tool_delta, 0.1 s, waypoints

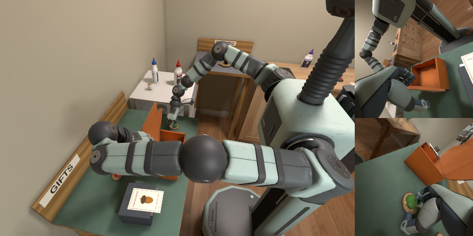R -13 713 732, -1 100 0, -37 -1 -93, 21, tips 13 15 91, 14 62 90, 5 37 56, -9 35 50. L -127 506 388, -17 96 20, -82 -2 -57, 57, tips 13 -5 105, 18 -74 105, 4 -74 105, -10 -75 102. Base. Camera 714, 1 67 75, 100 -1 0

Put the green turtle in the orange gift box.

R501500495501501501502t500498500i500501500m500500500r500499501 L500501500500500500501t500501500i500499500m500500500r500500500 B500500500
